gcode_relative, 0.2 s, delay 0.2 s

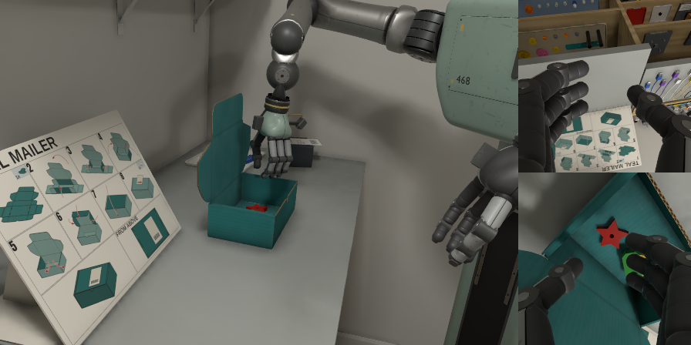R 458 -312 971, 9 -6 -99, -21 98 -8, 44, tips 0 -31 145, 23 29 146, 0 30 147, -23 30 146. L 448 270 1054, 42 -17 -89, 69 70 19, 39, tips 0 33 145, 23 -24 147, 0 -24 147, -23 -24 146. Base. Camera 918 638 1325, -40 -85 -33, -91 40 7

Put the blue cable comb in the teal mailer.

T1 G91 G1 X-31.9 Y-44.1 Z-2.8 A-0.3 B-1.9 C-6.3 S42.9
T2 G91 G1 X0.0 Y0.3 Z-0.1 A0.0 B0.0 C0.0 S39.2
